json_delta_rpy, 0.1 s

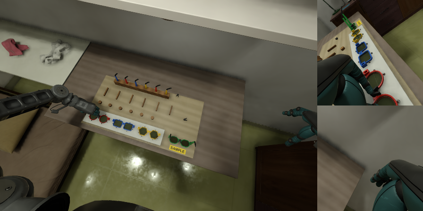R 449 -409 341, 0 0 -100, 100 0 0, 96, tips 15 -12 123, 21 106 124, 4 106 125, -13 107 122. L 327 462 54, 0 0 -100, -3 100 0, 10, tips 15 -29 124, 15 -65 125, 6 -44 74, -10 -40 66. Base. Head 17 69. Camera 213 17 822, 35 11 -93, 30 -96 0

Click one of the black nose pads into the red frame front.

{"left": {"position": {"x": -0.5, "y": -0.9, "z": -1.8}}}
